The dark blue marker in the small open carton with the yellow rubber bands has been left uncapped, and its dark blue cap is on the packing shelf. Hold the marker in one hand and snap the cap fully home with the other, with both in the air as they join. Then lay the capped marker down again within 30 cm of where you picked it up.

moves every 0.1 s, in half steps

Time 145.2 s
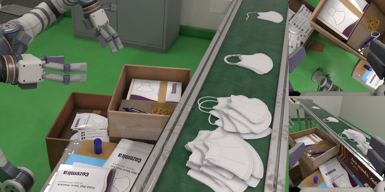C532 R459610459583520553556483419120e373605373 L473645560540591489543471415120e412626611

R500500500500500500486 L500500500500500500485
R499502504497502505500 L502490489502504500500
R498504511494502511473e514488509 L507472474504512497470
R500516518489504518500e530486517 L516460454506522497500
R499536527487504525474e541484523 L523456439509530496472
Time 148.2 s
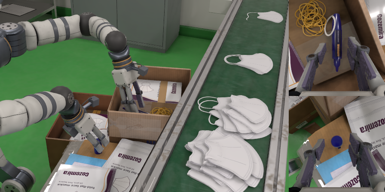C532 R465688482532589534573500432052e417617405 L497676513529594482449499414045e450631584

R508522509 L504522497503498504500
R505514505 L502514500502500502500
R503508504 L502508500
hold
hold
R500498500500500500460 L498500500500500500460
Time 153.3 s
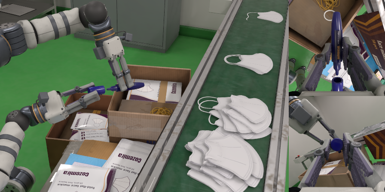C532 R464649491592470527538545419025e400678409 L487649505535591477550461423022e453622579

R525506515
R527506515
R525504515
R525504513
R523504514
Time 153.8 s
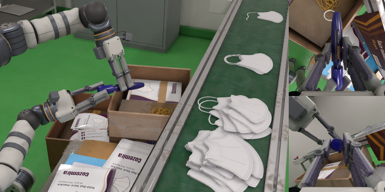C532 R471650495591469526538545419025e403677414 L487649505535591477550461423022e453622579

R521504512
R519504513
R520504510 L498500498500500500500
R522504510
R520502508
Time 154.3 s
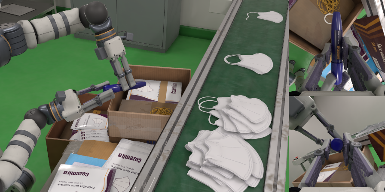C532 R474650497591469526539545419025e404677417 L488649506537590479551461423022e453622579

hold
hold
R504500501
R493498495
R488496492
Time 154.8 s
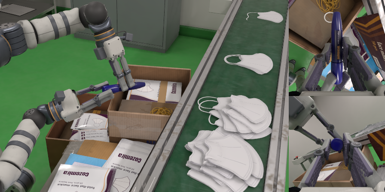C532 R473650496592470527538545419025e404677416 L487649505536591478550461423022e453622579

R491496494
R493498495
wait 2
L502500502
hold
R500500500500500500500
hold
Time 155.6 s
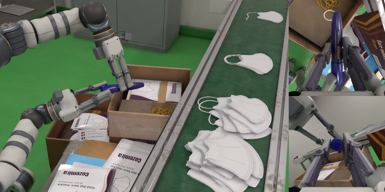C532 R472650496592470527538545419025e404677415 L486649505536591478550461423022e453622579

hold
hold
R500500500
hold
hold
hold
R500500500500500500530
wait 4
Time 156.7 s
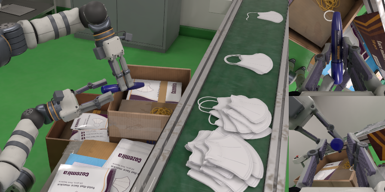C532 R472650496592470527539545420053e404677415 L487649505536591478551461423022e453622579

hold
R495500497 L502498500
R477496484 L507496505504508499500
R460492471498500500500 L514492508506516497500
R458492463494500509500 L516492509509526496500
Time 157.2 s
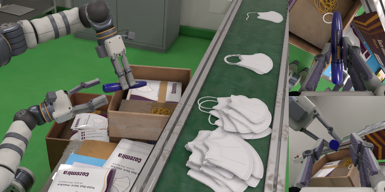C532 R467649492592472528538545419055e402677412 L489647506535591477544463418022e453621579

R464492464487498519500 L516492509513534493500
R476494472482496524500 L516496509515536493500
R483496477479494529500 L516498509515536493500
R488498480479494531500 L514500508515536495500
R490498480479494529500 L512502508515536495500
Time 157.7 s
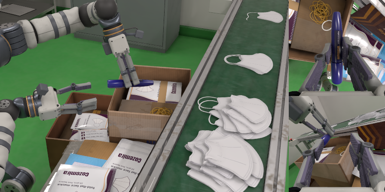C532 R461648485594499534532539414055e403668401 L493647508532592478513473404022e453621579

R492498479477496529500 L512504508515536493500
R492496479477496529500 L511508506515536493500
R494496479479496531500 L511510506515536495500
R495496476479494531500 L511512506513536495500
R495498476481496528500 L509516506513536493500
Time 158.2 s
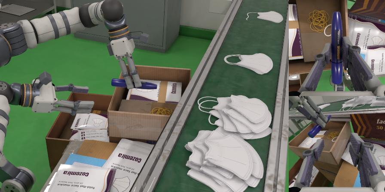C532 R460647479589529535527529408055e407652394 L496649510530593480479486403022e453621578

R496498478484496523500 L510520508515536493500
R498498480487496519500 L509528506515536495500
R499498484492498512500 L511538506513534495500e500520502
R500498492 L511560506511528496500e498530509
R500500498498500502500 L512578508507518497500e494534513
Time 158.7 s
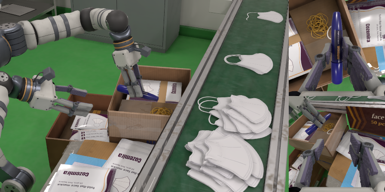C532 R459646475584542534526525407055e407643391 L498661511529594483452499412022e453625579

R500500500 L509586504
L505580503
L500560502500502500500
L500542502
L500526500
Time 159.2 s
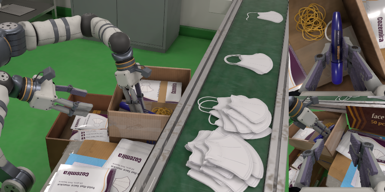C532 R459647475584543534526525407055e407643391 L499677512528594483449500414022e452631581

L500514500
hold
hold
hold
L500500500500500500523
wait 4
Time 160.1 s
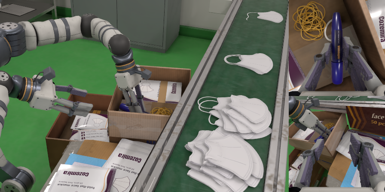C532 R459647475584543534526525407055e407643391 L499678512528594483449500414031e452632581

hold
L500496502
L496478503
L493458505
L487436509
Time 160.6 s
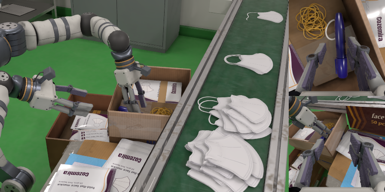C532 R459647475584543534526525407055e407643391 L499674513529594483449500414045e452630582

L480422510500500498500
L472412516497500494500
L465408519495500493500
L461416522494500491500e479480527
L461430522494500491500e480488522
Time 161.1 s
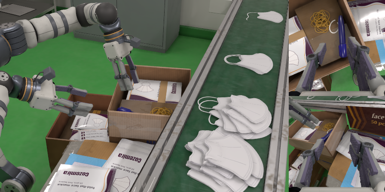C532 R459647475584543534526525407055e407643391 L491652517534592480449500414045e448623587

L469450520497500494500e481488520
L476468515e488490512
L487484507500500500500
hold
hold
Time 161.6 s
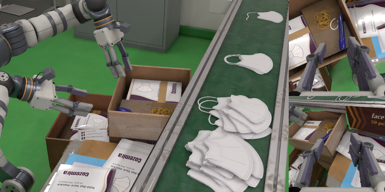C532 R459647475584543534526525407055e407643391 L486644520537590478449500414045e445621590

hold
hold
hold
hold
hold
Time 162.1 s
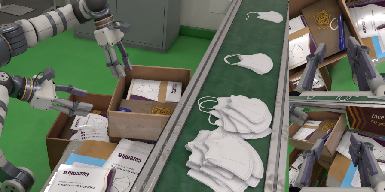C532 R459647475584543534526525407055e407643391 L486644520537591478449500414045e445621590

hold
